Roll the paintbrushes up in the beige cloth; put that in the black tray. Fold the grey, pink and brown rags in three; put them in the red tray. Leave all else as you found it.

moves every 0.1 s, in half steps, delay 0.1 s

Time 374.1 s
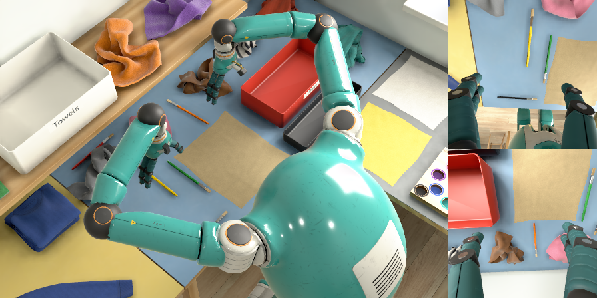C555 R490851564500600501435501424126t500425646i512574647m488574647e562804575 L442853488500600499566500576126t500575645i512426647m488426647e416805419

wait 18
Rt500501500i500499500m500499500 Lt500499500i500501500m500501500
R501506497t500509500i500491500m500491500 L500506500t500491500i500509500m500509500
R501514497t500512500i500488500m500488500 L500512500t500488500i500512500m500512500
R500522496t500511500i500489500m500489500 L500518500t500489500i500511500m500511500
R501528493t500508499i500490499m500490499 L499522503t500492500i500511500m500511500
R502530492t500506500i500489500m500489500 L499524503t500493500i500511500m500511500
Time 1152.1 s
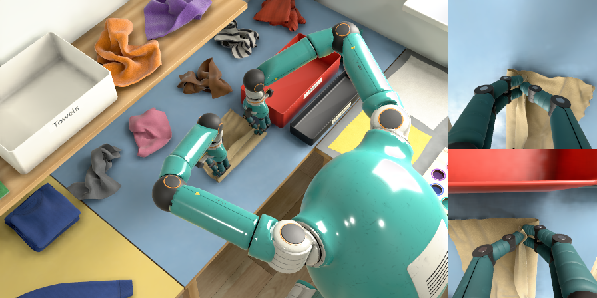C555 R514893552503600498578496438000t500494643i512508645m488507645e580812573 L479893509503600498422504562000t500505643i512493645m488493645e454815442

hold
hold
hold
hold
hold
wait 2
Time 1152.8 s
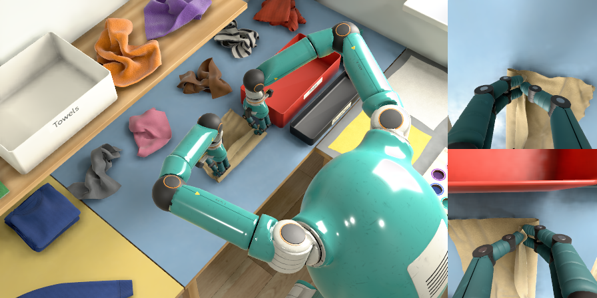C555 R514893552503600498578496438000t500494643i512508645m488507645e580812573 L479893509503600498422504562000t500505643i512493645m488493645e454815442

hold
hold
hold
hold
hold
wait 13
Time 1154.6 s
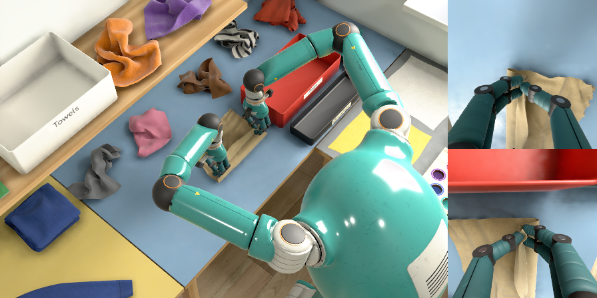C555 R514893552503600498578496438000t500494643i512508645m488507645e580812573 L479893509503600498422504562000t500505643i512493645m488493645e454815442

hold
hold
hold
hold
hold
hold
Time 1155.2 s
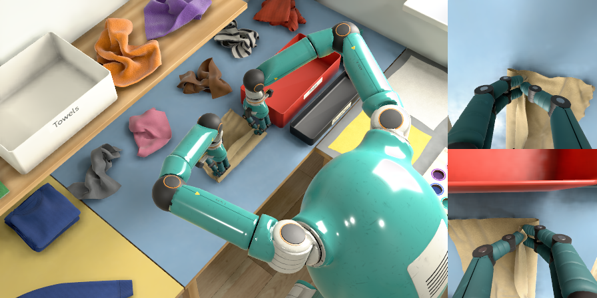C555 R514893552503600498578496438000t500494643i512508645m488507645e580812573 L479893509503600498422504562000t500505643i512493645m488493645e454815442

hold
hold
hold
hold
hold
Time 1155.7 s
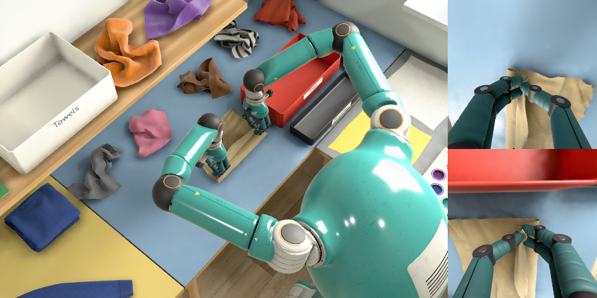C555 R514893552503600498578496438000t500494643i512508645m488507645e580812573 L479893509503600498422504562000t500505643i512493645m488493645e454815442

hold
hold
R498502501501500502500 L498500501498498501500
R496502502i500496499 L496500502
R497500504t500503499i500497499m500497499 L497500504t500497498i500503499m500503499
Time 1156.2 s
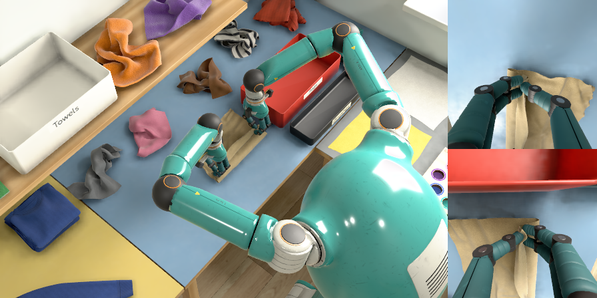C555 R514893552502600498578497438000t500494643i512508645m488507645e580812573 L479893509503600497421504562000t500505643i512493645m488493645e454815443

R497500504m500498499 L497500504t500503501i500498501m500498501
R496500505t500501500i500499500m500499500 L496500505t500507502i500495502m500495502
R495500503t500495502i500503501m500504501 L494500506t500509502i500493501m500493502
R493500504t500492502i500506501m500506501 L494500506m500494501
R492500507t500491502i500506501m500507501 L494500506t500505500i500496500m500495500
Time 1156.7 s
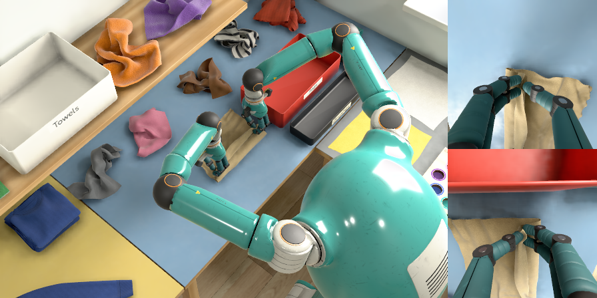C555 R513893553502600498578497438001t500491644i512509646m488509646e579812573 L478893511503600497421504562007t500513645i512488646m488489646e455815444

R492500507i500505501 L492500507m500495500
R492500507500498500500 L490500508t500501500
R490500508t500499500 L490500508i500499500m500499500
R489498508 L490498508
R489494508 L489494508m500501500
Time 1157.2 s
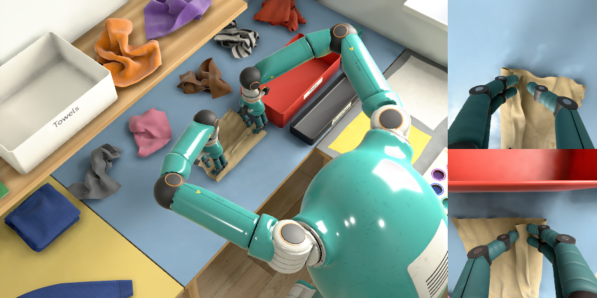C555 R510893555502600498579497438014t500484646i512515647m488515647e577813573 L476893512503600497421504562014t500516645i512485647m488484647e455815445

R490488510t500499500i500501500m500501500 L490490510t500501500i500499500
R491482509 L491482509
R490474508t500497500i500503500m500503500 L493474508t500503500i500497500m500498500
R490468508 L490468508
R490466510t500496500i500504500m500504500 L487464509t500504500i500496500m500496500
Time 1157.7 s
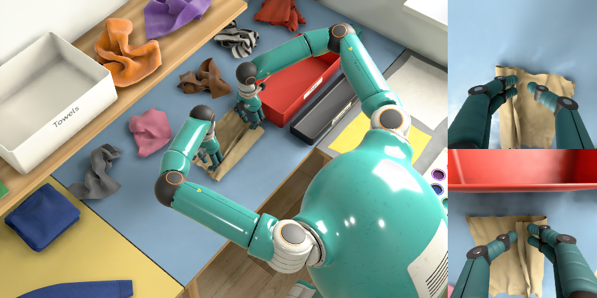C555 R507888557502600498579497438018t500482646i512517647m488517647e576811572 L473889515503600497422504562017t500518645i512483647m488484646e456813445

R485468515 L483466514
R481472515 L484472516
R487484509 L488484511
hold
hold
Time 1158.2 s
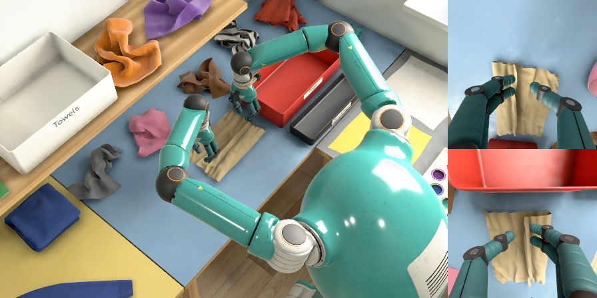C555 R504882560502600498579497438024t500479646i512520647m488520647e575809571 L469882518503600497421504562023t500521645i512480647m488480647e457811447

hold
hold
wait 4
R494502506 L495504507
R488504511500502500500t500499500i500501500m500501500 L491506516i500499500m500499500
R481508515 L487510526501502502500
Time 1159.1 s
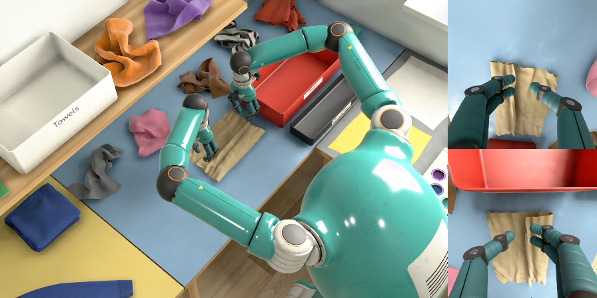C555 R503882561502600498578497438025t500479646i512520647m488520647e574809571 L468883520503600497421504562024t500521645i512480647m488480647e457812448

R477512520501502502500t500499500i500502500m500501500 L482510533t500501500
R473512522501502502500t500499500m500501500 L478512535
R473512522501504502500 L480514534
R476518518 L482518530501502502500
R479524516 L483524527
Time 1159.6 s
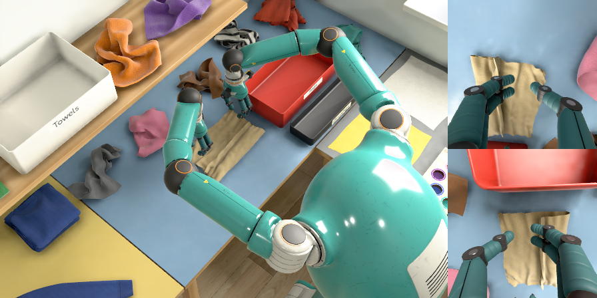C555 R496886567502600498577498436027t500477646i512522647m488522647e568813569 L463886528502600498422503563025t500522645i512479647m488480647e462816456

R483530514 L486532524
R486534512 L487536518
R490530508 L489530513
R493522504 L493522508
R495510503 L496510505
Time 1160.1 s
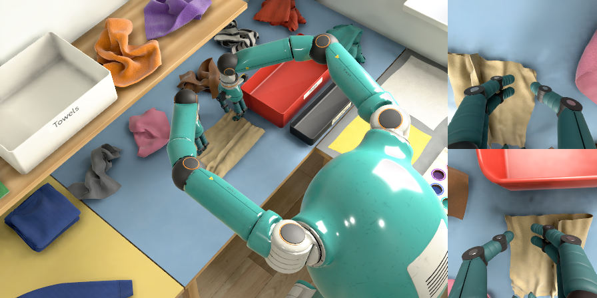C555 R493893570502600498577498436027t500477646i512522647m488522647e564818567 L460894533502600498422503563025t500522645i512479647m488480647e466822461

hold
hold
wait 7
R500502500 L501502502
R500504500 L501504502
R500506500 L501506502
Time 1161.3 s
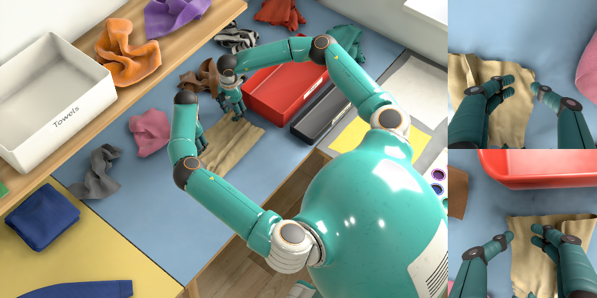C555 R493894570501600499577498436027t500477646i512522647m488522647e564818567 L460895533501600498422502563025t500522645i512479647m488480647e466822461

R500506500 L498506501
R500506500 L498506501
R500506500 L498506501502500499500
R500506500 L499506503
R500506500 L498506501
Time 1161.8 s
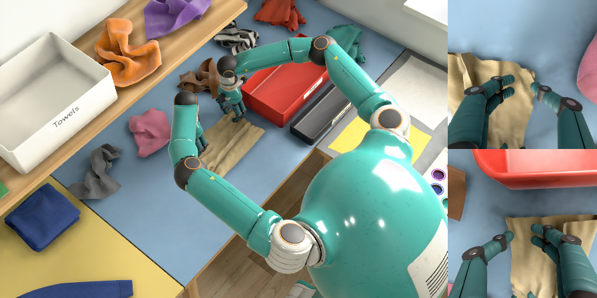C555 R493895570502600499577498436027t500477646i512522647m488522647e564819567 L460896534502600499422502563025t500522645i512479647m488480647e466823461

R500506500 L501506502
R500506500 L501506502
R500506500 L501506502
R500506500 L498506501
R500506500e496494497 L498506501
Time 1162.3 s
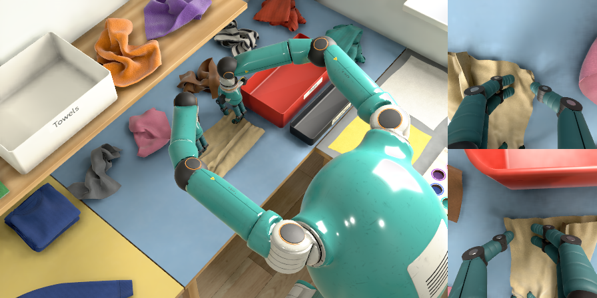C555 R493897570501600499577498436027t500477646i512522647m488522647e563820567 L460898534502600499422502563025t500522645i512479647m488480647e467825462

R500500500e500500500 L500500500
Rt500499500
hold
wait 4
R500502500 L500502500
R500504500 L500506500
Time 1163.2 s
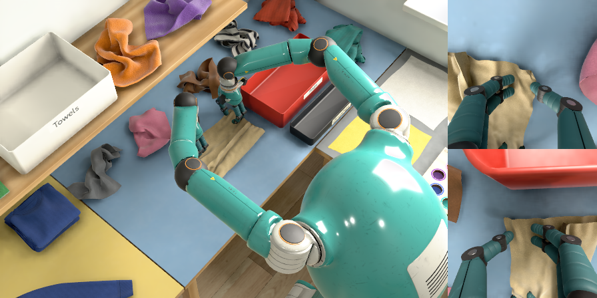C555 R493897570501600499577498436028t500477645i512522647m488522647e563820567 L460898534502600499422502563025t500521645i512479647m488479647e466825462

R500506500 L500508500
L500508500
R500508500
Lt500501501
Rt500499501
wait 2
Rt500501500i500498499m500498499 Lt500498500i500502500m500502500
Rt500506499i500494499m500495499 Lt500495499i500505499m500505499
R502506499t500510497i500492498m500492498 Lt500491497i500507498m500507498
R502506499498500496500t500510497i500492498m500492498 Lt500490497i500508498m500508498
Rt500508497i500493498m500493498 Lt500492497i500506498m500506498
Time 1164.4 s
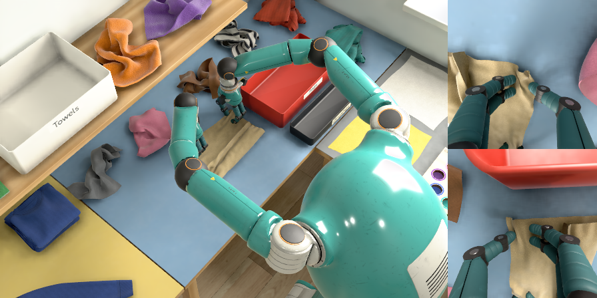C555 R493898570501600499577498436015t500484643i512516645m488516645e563821567 L459898534502600499422502563014t500515643i512484645m488484645e467825462

R500504500t500505499i500495499m500495499 L500506500499498498500t500495499i500505499m500505499
R500504500i500496499m500496499 Lt500496499i500504499m500504499
R500504500t500502500i500497500m500497500 Lt500498500i500503500
R500506500499500498500t500502500i500497500m500497500 L498506501t500498500i500503500m500503500
L498506501499502498500
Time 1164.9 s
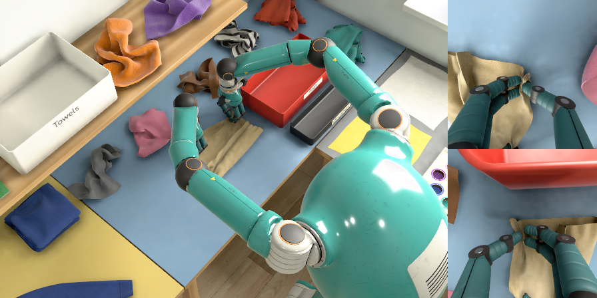C555 R493898570502600498577497436002t500491642i512510644m488509644e563821567 L460899534502600499422503562001t500508642i512490644m488490644e467825462

R498506501t500502500i500497500m500498500 Lt500498500i500502500m500503500
Rt500502500m500498500 L500508500497500499500t500498500i500502500
R498508501497500499500t500503500i500497500m500497500 Lt500498500i500502500
Lt500497500i500503500m500503500
R500508500t500503499m500497499
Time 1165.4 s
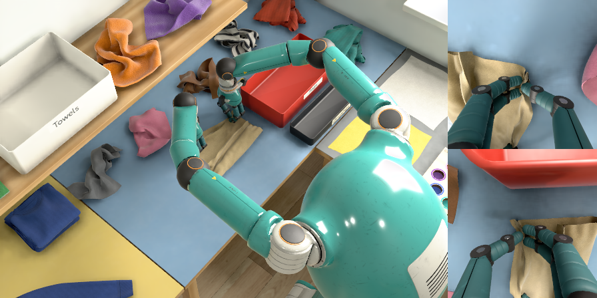C555 R493898570503600497577496436000t500493642i512508644m488508644e562821567 L460899534503600498422504563000t500507642i512492644m488492644e468826463

Rt500503499i500496499m500496499 L499508498499500498500t500497499
Lt500496499i500504499m500504499
R501506502499500498500
Rt500504499
L499508498m500504499
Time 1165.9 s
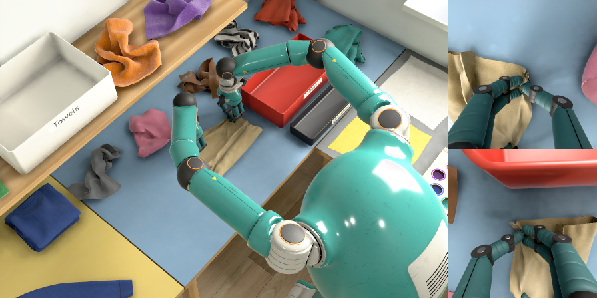C555 R493898570504600497577495436000t500493642i512507644m488507644e562821566 L460898534504600498422504563000t500506643i512493644m488492645e468826463

R500508500 L499508498497500499500
Rm500496499 Lt500496498i500504499
R500508500499500498500i500496499 L500506500m500505499
hold
hold
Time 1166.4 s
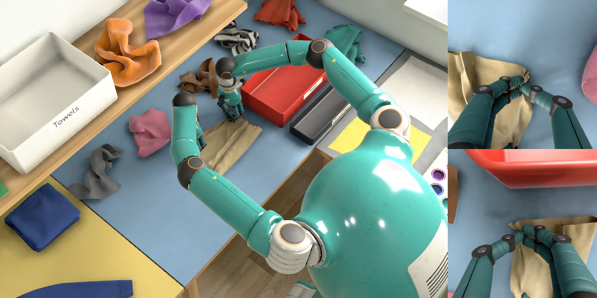C555 R492898570504600496577495436000t500493642i512507644m488507645e562821566 L460898534504600497422505563000t500506643i512493645m488493645e468826464

Lt500495498
Rt500504499
hold
hold
Rm500495499 Li500504498
hold
Rt500505498
R500508500i500495499m500495498 Li500504499
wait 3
R500504500 L499502498
R502498499500500500500 L499496498
R502488499 L501486497500502500500t500494498
R502480499501500502500m500495498 L504476498503502501500i500504498m500505498
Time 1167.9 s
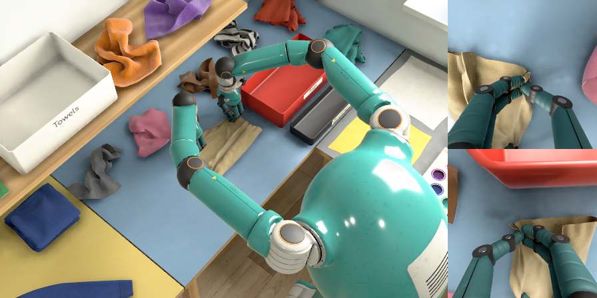C555 R493897570504600496577494436000t500493643i512506645m488506645e562821567 L460898534504600497422505563000t500506643i512493645m488494645e467825463

R502474499t500506498i500495498 L504472498503502501500i500505498
R502476499501500502500 L504474498
R503478496 L504476495
R506480494 L508478493
R508478493m500495499 L510478492
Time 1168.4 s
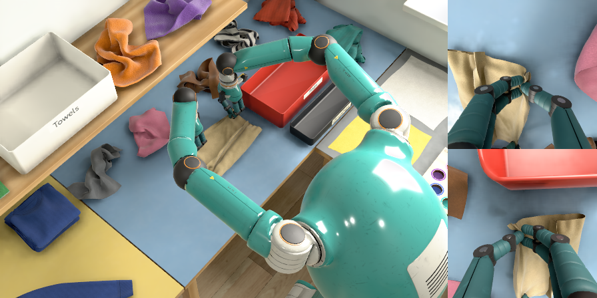C555 R493891569503600497577496436000t500494643i512506645m488505645e564817568 L461891533504600498423504564000t500506643i512493645m488493645e465820461

R510478492i500494498 L509478491500502500500
R510480492t500506497m500495498 L509478491
R509482491 L511480492
R510482492t500507497m500495498 L511480492
R511482492 L512480489
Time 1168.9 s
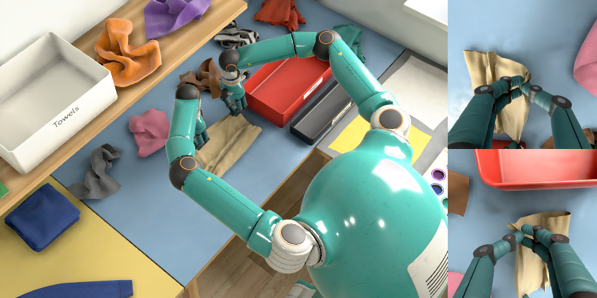C555 R496886567503600497577496436000t500494644i512506646m488504645e567814569 L464885531503600498424504564000t500506643i512493645m488493645e463816458

R513482491 L514482488
R514484488502500499500 L514482488
R514486488i500493497 L514484488
R514488488 L516486487
R514486488 L516486484
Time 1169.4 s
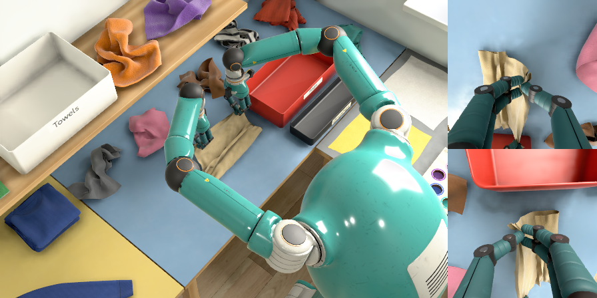C555 R500881563503600498577496436000t500494644i512506646m488504645e571811570 L468880527503600498424504564000t500506643i512493645m488493645e461813454

R516486487 L516486484
R516488487 L517486486
R516490487 L517488486
R516492487 L516490484
R517492486 L516492484
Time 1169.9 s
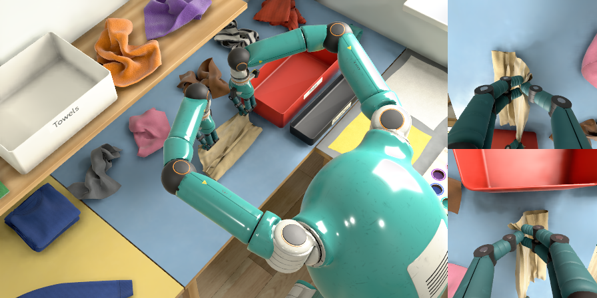C555 R503878560503600498577496436000t500494644i512506646m488504645e575808571 L472877523503600498424504564000t500506643i512493645m488493645e459810451

R517492486 L518494483
R517494486 L518494483
R516496484 L518494483
R516496484 L518496483
R514496488 L516496487
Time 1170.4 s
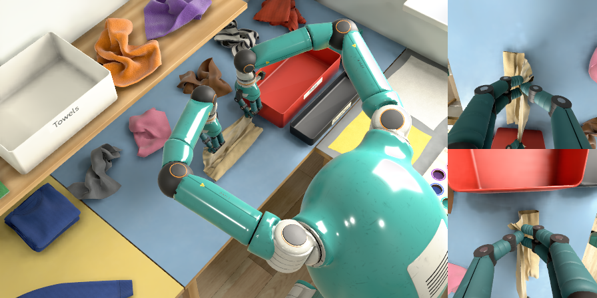C555 R508876556503600498577497436000t500494644i512506646m488504645e578807572 L477875519503600498424504564000t500506643i512493645m488493645e458808448

R510496492 L511496492
R507498496
hold
hold
hold
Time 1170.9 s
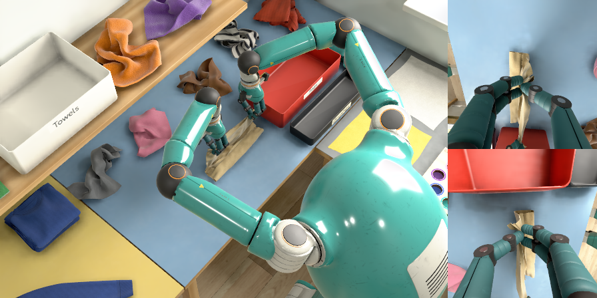C555 R510875554503600498577496436000t500494644i512506646m488504645e580806572 L479874517503600498424504564000t500506643i512493645m488493645e458808447

hold
hold
hold
hold
hold
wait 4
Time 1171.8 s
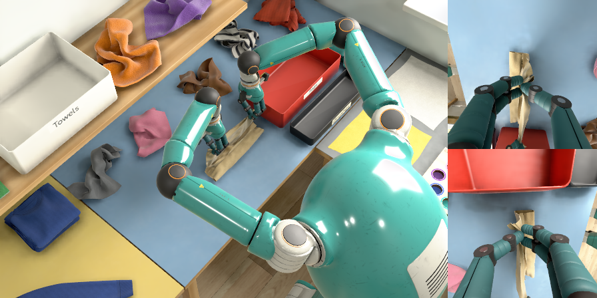C555 R510876554503600498577496436000t500494644i512506646m488504645e580806572 L479874517504600498424504564000t500506643i512493645m488493645e458808447

hold
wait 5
R503502496 L504502495
R508504493 L510502492
R512504489e507494501 L512504489
R515504485e507494501 L516504487
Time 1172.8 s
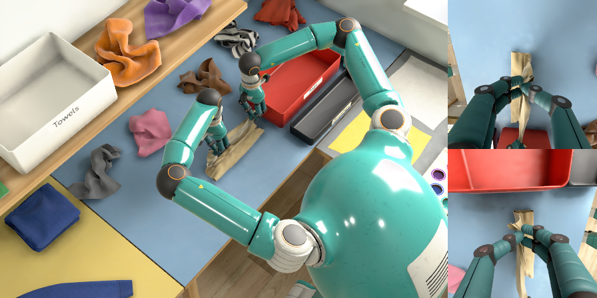C555 R511876553503600498577496436000t500494644i512506646m488504645e580806572 L481875516503600498424504564000t500506643i512493645m488493645e457808446

R516506484e510494501 L517508486
R517510486e508500502 L517508486
R516510487 L517510486
R513512486 L517514486
R513512486 L515514485
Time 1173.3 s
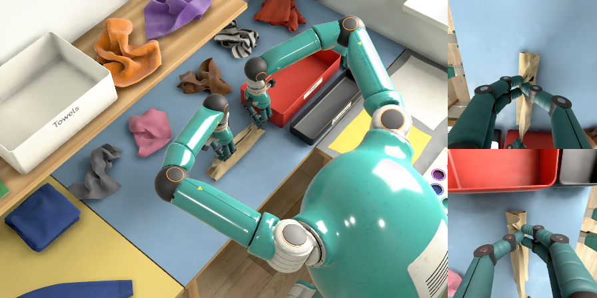C555 R515879549503600498577497436000t500494644i512506646m488504645e583806573 L485877512503600498424504564000t500506643i512493645m488493645e456808445

R513512486 L515514485
R514514488 L514516488
R512516489 L513516491
R512516489 L513516491
R512516489 L512518489
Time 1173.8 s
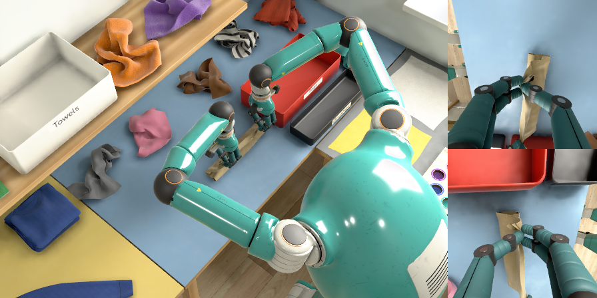C555 R519882546503600498577496436000t500494644i512506646m488504645e584807574 L489881509503600498424504564000t500506643i512493645m488493645e456810444

R511516492 L510520490e500500500
R511516492 L510518490
R508514493 L510514492
R506510494 L506510494
L504506498
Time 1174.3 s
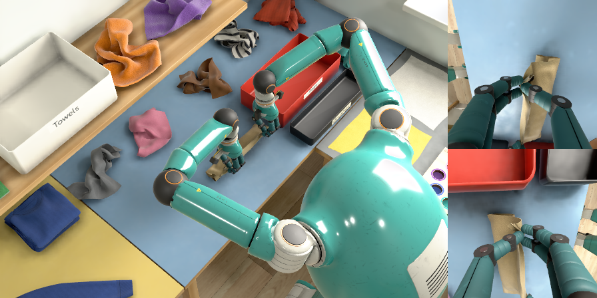C555 R521886543503600498577496436000t500494644i512506646m488504645e585809574 L491886507503600498423504564000t500506643i512493645m488493645e455810444

hold
R500500500
hold
hold
hold
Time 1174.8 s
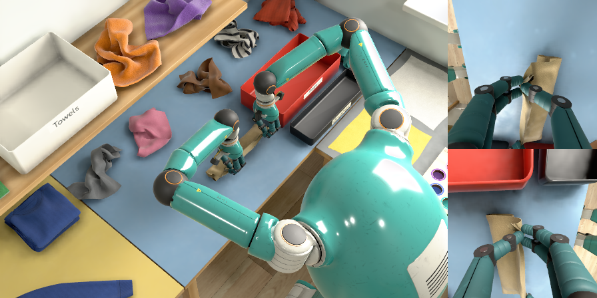C555 R521886543503600498577496436000t500494644i512506646m488504645e585809574 L492886507504600498424504564000t500506643i512493645m488493645e455810444

hold
hold
hold
hold
hold
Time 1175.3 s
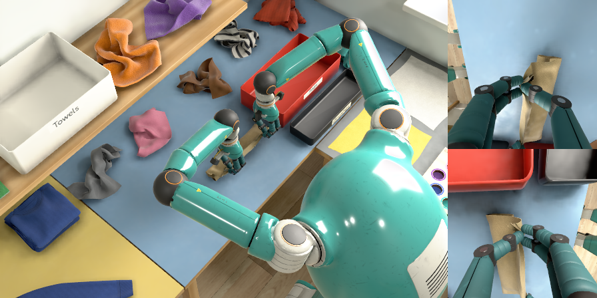C555 R521886543503600498577496436000t500494644i512506646m488504645e585809574 L492886507504600498424504564000t500506643i512493645m488493645e455810444

hold
hold
hold
hold
R502504499 L502504499
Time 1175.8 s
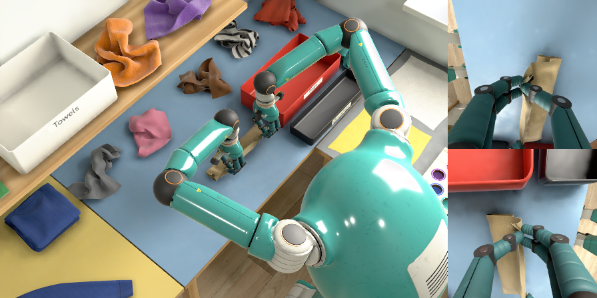C555 R521886543503600498577496436000t500494644i512506646m488504645e585809574 L492886507504600498424504564000t500506643i512493645m488493645e455810444

R503508496 L503508496
R506510494 L504512495
R506512494 L506514494
R507514496 L508516493
R508516493 L506516494
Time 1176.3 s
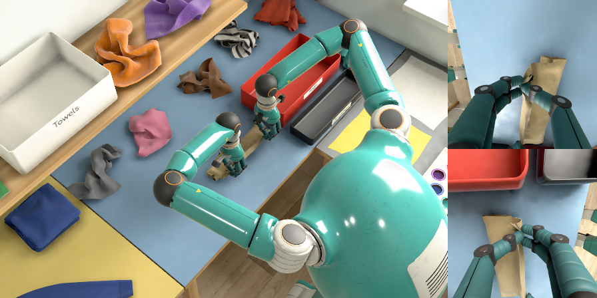C555 R523889542503600498577496436000t500494644i512506646m488504645e585810574 L493889505503600498424504564000t500506643i512493645m488493645e455812444

R506514494 L504518495
R504514495 L505518497
R504514495 L505518497
R505514497 L505516497
R504512498 L504514495
